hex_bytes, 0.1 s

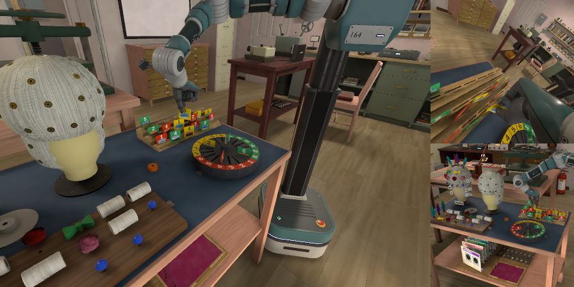R -111 274 734, -3 99 11, 33 -10 94, 0, tips 15 38 124, 17 50 125, 7 44 63, -10 41 57, -21 41 52. Base. Camera 414, 2 50 87, 100 -4 0

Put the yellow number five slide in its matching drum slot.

71D80C81B7EA7FA96CFFF80080080080080080080080C7FA7FD80F7F9800800800800800800
